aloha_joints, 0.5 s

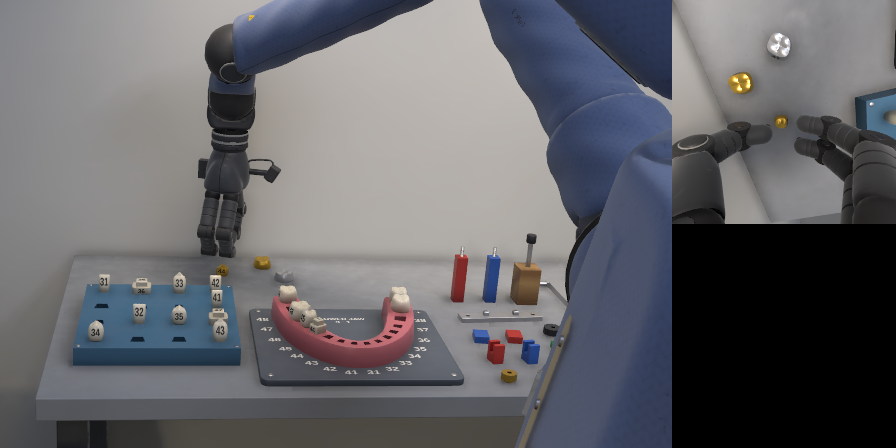R joints -40 133 5 82 -50 36 14, 745 -759 846, 1 -1 -100, -15 99 -1, 26, tips 0 -25 158, 15 23 160, -15 24 160. Torso joints 510. Base. Camera 94 777 1420, 27 -92 -30, -95 -31 7
[-0.697, 2.318, 0.081, 1.423, -0.873, 0.627, 0.253, 0.17, 0.000, -0.025, 0.158, 0.015, 0.023, 0.160, -0.015, 0.024, 0.160, 0.510, 0.000, 0.000, 0.000]

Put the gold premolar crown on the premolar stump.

[-0.707, 2.351, 0.012, 1.434, -0.768, 0.647, -0.068, 0.17, 0.000, -0.025, 0.159, 0.015, 0.024, 0.160, -0.015, 0.024, 0.160, 0.510, 0.000, 0.000, 0.000]
